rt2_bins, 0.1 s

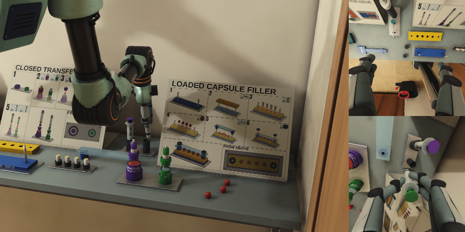R 521 -253 138, 24 -3 -97, 94 26 22, 4, tips 0 -10 144, 12 11 146, -12 11 146. L 410 362 316, 0 0 -100, 0 -100 0, 126, tips 0 75 145, 12 -74 147, -12 -74 147. Base. Camera -669 -622 604, 92 21 -34, 23 -97 2

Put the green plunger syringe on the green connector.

0 122 125 132 120 124 153 255 128 128 128 128 128 128 128 128 128 128 128 128 128 128 128 0 128 128 128 128 128 128 128 128 128 128 128 128
